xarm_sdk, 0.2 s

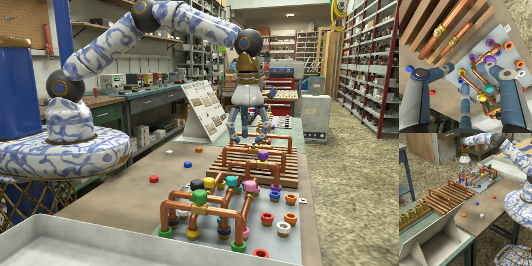R 627 50 133, 1 0 -100, 28 -96 0, 49, tips 0 -33 146, 28 16 146, -28 16 146. Base. Camera 738 -719 338, -30 92 -24, 95 31 -1
arm.set_servo_cartesian([627.3, 50.4, 132.8, -180.0, -0.7, 16.5])
arm.set_gripper_position(292)
arm.move_thumb(0.0, -32.7, 146.4)
arm.move_index(28.3, 16.2, 146.5)
arm.move_middle(-27.6, 15.9, 146.3)
base.move(0.0, 0.0, 0.0)

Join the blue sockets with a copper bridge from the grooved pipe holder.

arm.set_servo_cartesian([631.7, 93.1, 123.2, -179.3, -0.5, 7.2])
arm.set_gripper_position(293)
arm.move_thumb(0.0, -32.8, 146.3)
arm.move_index(28.4, 16.2, 146.4)
arm.move_middle(-27.7, 16.1, 146.2)
base.move(0.1, 0.0, 0.0)
